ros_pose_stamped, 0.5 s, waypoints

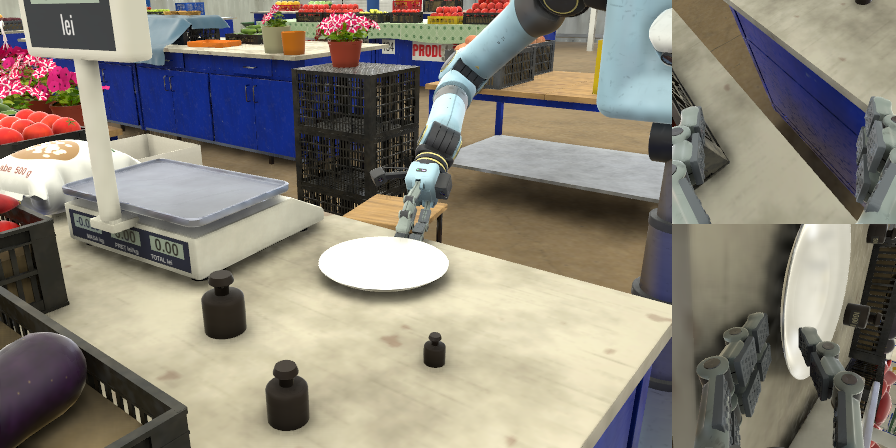R 399 -335 874, 83 25 -49, 47 14 87, 24. L 591 257 1059, 75 -48 -47, -61 -76 -20, 104. Camera 1208 232 1262, -70 -62 -35, -66 75 -3
right_pose: {position: {x: 0.3992, y: -0.3353, z: 0.8737}, orientation: {x: 0.515, y: 0.693, z: 0.403, w: 0.303}}
right_gripper: {position: 0.0237}
left_pose: {position: {x: 0.5911, y: 0.2568, z: 1.0594}, orientation: {x: 0.789, y: -0.333, z: 0.509, w: 0.086}}
left_gripper: {position: 0.1040}

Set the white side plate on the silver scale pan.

right_pose: {position: {x: 0.4246, y: -0.3296, z: 0.8741}, orientation: {x: 0.516, y: 0.693, z: 0.403, w: 0.303}}
left_pose: {position: {x: 0.5913, y: 0.2566, z: 1.0593}, orientation: {x: 0.789, y: -0.334, z: 0.509, w: 0.086}}
